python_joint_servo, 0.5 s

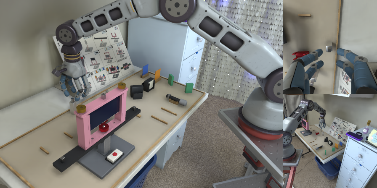R joints 26 56 62 0 63 23, 930 -316 917, 0 0 -100, 66 -75 0, 36, tips 18 -26 147, 18 26 147, -18 26 146, -18 -26 147. Torso joints 420. Base. Camera 940 519 1429, -28 -80 -52, -96 28 7
arm.servo_j([0.452, 0.973, 1.076, 0.001, 1.092, 0.403])
arm.gripper.move(0.036)
arm.move_thumb(0.018, -0.026, 0.147)
arm.move_index(0.018, 0.026, 0.147)
arm.move_middle(-0.018, 0.026, 0.146)
arm.move_ring(-0.018, -0.026, 0.147)
torso.move(0.420)
base.move(0.000, 0.000, 0.000)

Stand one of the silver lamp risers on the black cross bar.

arm.servo_j([0.451, 1.013, 1.092, 0.001, 1.036, 0.395])
arm.gripper.move(0.035)
arm.move_thumb(0.019, -0.025, 0.146)
arm.move_index(0.018, 0.025, 0.147)
arm.move_middle(-0.018, 0.026, 0.147)
arm.move_ring(-0.018, -0.025, 0.147)
